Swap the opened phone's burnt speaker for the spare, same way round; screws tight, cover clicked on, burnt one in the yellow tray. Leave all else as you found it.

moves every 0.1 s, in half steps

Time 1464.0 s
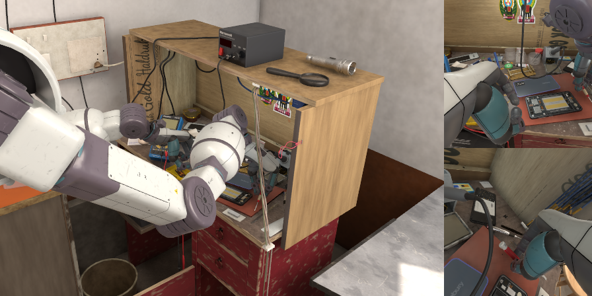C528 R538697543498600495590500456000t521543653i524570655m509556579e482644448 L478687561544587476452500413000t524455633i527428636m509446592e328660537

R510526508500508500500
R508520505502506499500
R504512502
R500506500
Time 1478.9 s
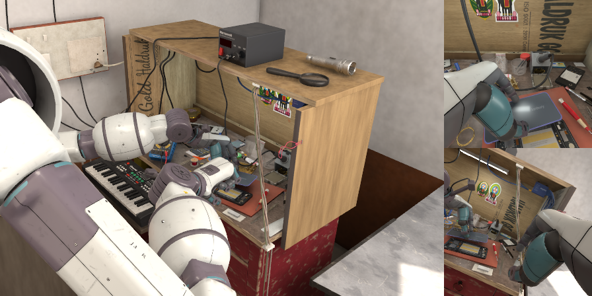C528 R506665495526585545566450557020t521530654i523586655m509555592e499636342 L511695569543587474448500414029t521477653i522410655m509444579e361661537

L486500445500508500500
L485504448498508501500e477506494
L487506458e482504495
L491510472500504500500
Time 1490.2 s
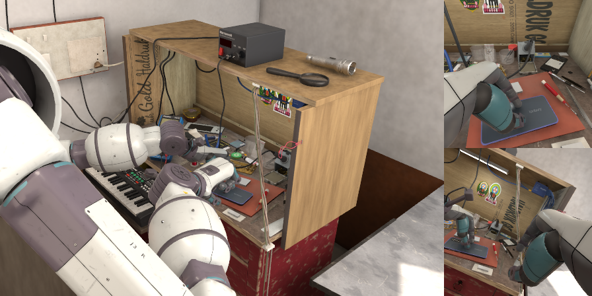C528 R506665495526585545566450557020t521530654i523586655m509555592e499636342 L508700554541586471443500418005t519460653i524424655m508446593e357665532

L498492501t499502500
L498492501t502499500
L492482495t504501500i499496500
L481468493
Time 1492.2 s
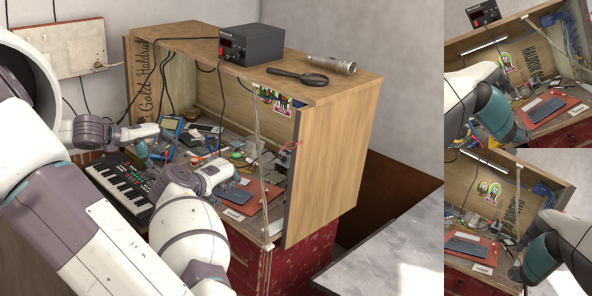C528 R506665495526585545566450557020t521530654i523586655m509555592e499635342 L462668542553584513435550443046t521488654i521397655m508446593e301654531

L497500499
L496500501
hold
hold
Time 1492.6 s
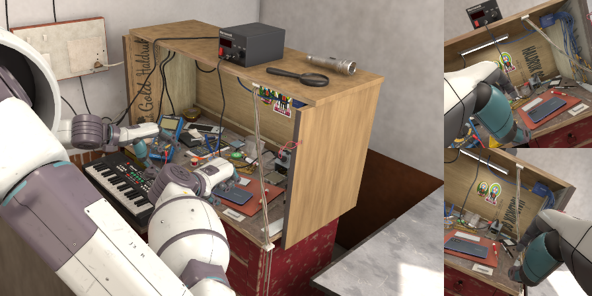C528 R506665495526585545566450557020t521530654i523586655m509555592e499635342 L461668542553584513435550443046t521488654i521397655m508446593e301654531

L500502500
hold
hold
hold
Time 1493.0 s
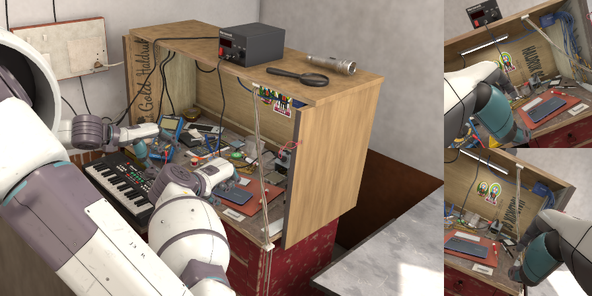C528 R506665495526585545566450557020t521530654i523586655m509555592e499635342 L461669542553584513435550443046t521488654i521397655m508446593e301654531

hold
hold
hold
hold
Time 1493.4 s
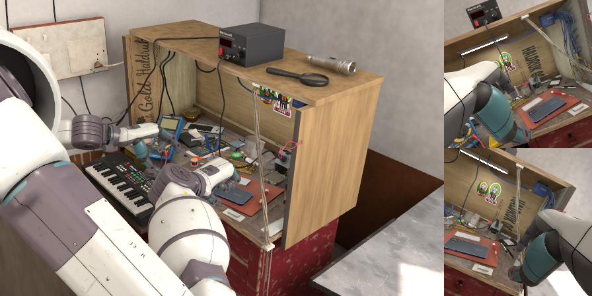C528 R506665495526585545566450557020t521530654i523586655m509555592e499635342 L461669542553584513435550443046t521488654i521397655m508446593e301654531

done
